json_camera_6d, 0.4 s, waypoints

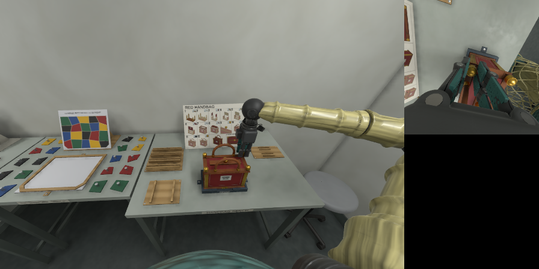R 202 86 671, 0 80 60, 3 60 -80, 20. Base. Camera 646, 0 -80 -60
{"arm": {"position": [0.202, 0.086, 0.671], "rotation": [0.999, -0.021, 0.025, 0.033, 0.597, -0.801], "gripper": 0.020}, "base": [0.000, 0.000, 0.000]}

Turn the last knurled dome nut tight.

{"arm": {"position": [0.202, 0.085, 0.671], "rotation": [0.654, -0.451, 0.607, 0.756, 0.392, -0.524], "gripper": 0.032}, "base": [0.000, 0.000, 0.000]}
